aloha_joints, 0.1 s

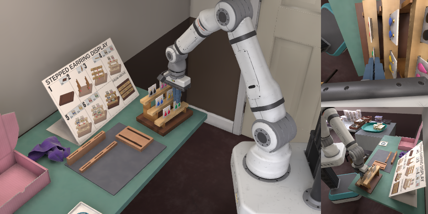R joints 49 29 111 0 42 -99, 377 -367 101, -2 3 -100, 77 -64 -4, 2. Torso joints 482. Base. Camera 387 1021 1111, 4 -80 -60, -100 -4 -1
[0.858, 0.505, 1.938, -0.002, 0.734, -1.732, 0.01, 0.482, 0.000, 0.000, 0.000]

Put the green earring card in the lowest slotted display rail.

[0.858, 0.505, 1.938, -0.002, 0.734, -1.732, 0.13, 0.482, 0.000, 0.000, 0.000]
